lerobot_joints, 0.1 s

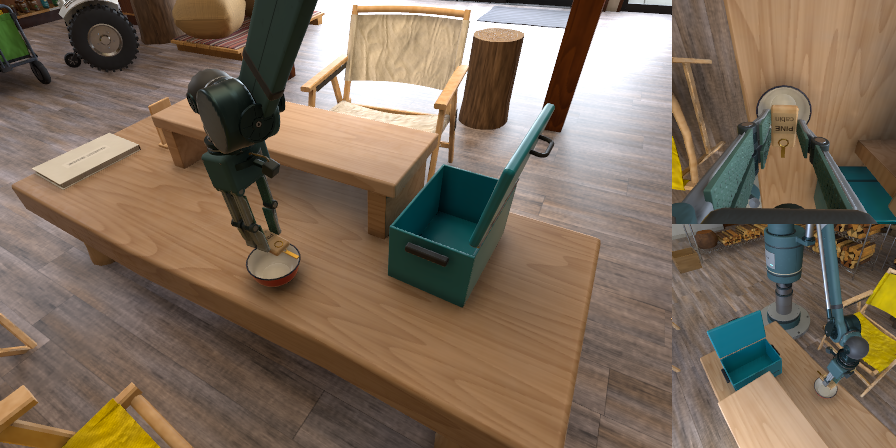R joints -70 73 141 -4 97 -18, 385 906 506, 2 -14 -99, 100 -4 2, 44. Torso joints 112. Camera -73 406 1070, 63 43 -65, 52 -85 -6
{"j1.pos": -69.8, "j2.pos": 73.1, "j3.pos": 141.2, "j4.pos": -3.7, "j5.pos": 97.1, "j6.pos": -18.1, "grip.pos": 27, "t1.pos": 111.8}

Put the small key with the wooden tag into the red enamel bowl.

{"j1.pos": -69.8, "j2.pos": 75.8, "j3.pos": 142.2, "j4.pos": -3.7, "j5.pos": 97.2, "j6.pos": -18.0, "grip.pos": 21, "t1.pos": 111.7}
